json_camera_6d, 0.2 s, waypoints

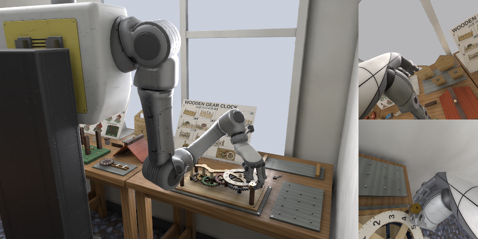R 264 225 996, 3 96 29, 44 25 -86, 28, tips 15 29 134, 25 72 135, 7 74 136, -11 43 67. L -281 -168 1398, 2 96 29, -33 28 -90, 104, tips 9 10 133, 25 -112 135, 6 -113 135, -11 -113 131. Base. Camera 607, -2 -96 -29
{"right": {"position": [0.264, 0.225, 0.996], "rotation": [0.897, -0.150, 0.417, 0.442, 0.249, -0.862], "gripper": 0.028, "thumb": [0.015, 0.029, 0.134], "index": [0.025, 0.072, 0.135], "middle": [0.007, 0.074, 0.136], "ring": [-0.011, 0.043, 0.067]}, "left": {"position": [-0.281, -0.168, 1.398], "rotation": [0.944, 0.078, -0.321, -0.329, 0.276, -0.903], "gripper": 0.104, "thumb": [0.009, 0.010, 0.133], "index": [0.025, -0.112, 0.135], "middle": [0.006, -0.113, 0.135], "ring": [-0.011, -0.113, 0.131]}, "base": [0.000, 0.000, 0.000]}

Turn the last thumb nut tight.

{"right": {"position": [0.264, 0.226, 0.995], "rotation": [0.646, -0.237, 0.726, 0.763, 0.170, -0.624], "gripper": 0.028, "thumb": [0.015, 0.029, 0.134], "index": [0.025, 0.073, 0.135], "middle": [0.007, 0.073, 0.136], "ring": [-0.011, 0.043, 0.070]}, "left": {"position": [-0.281, -0.168, 1.397], "rotation": [0.944, 0.078, -0.320, -0.329, 0.277, -0.903], "gripper": 0.104, "thumb": [0.009, 0.010, 0.133], "index": [0.025, -0.112, 0.135], "middle": [0.006, -0.113, 0.135], "ring": [-0.011, -0.113, 0.131]}, "base": [0.000, 0.000, 0.000]}
